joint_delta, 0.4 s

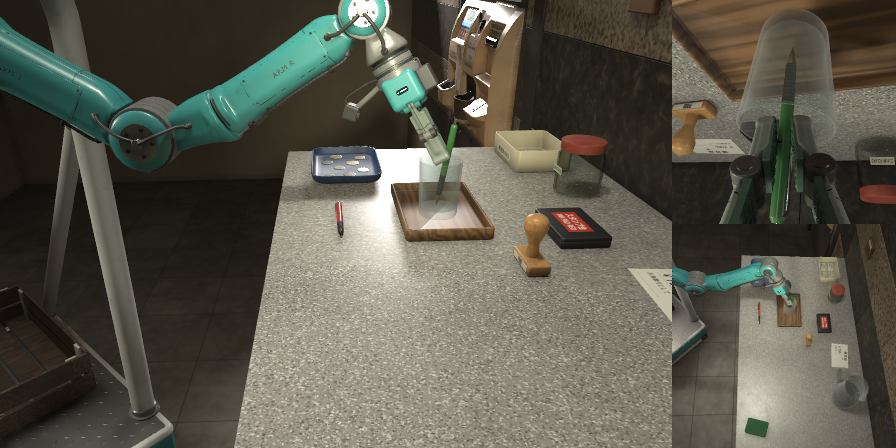R joints -40 53 70 -11 -93 6, 975 518 106, 49 18 -85, -49 86 -11, 9. Camera 1429 -182 360, -63 65 -41, 72 69 -2

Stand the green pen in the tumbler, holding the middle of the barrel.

R499501499500499500515
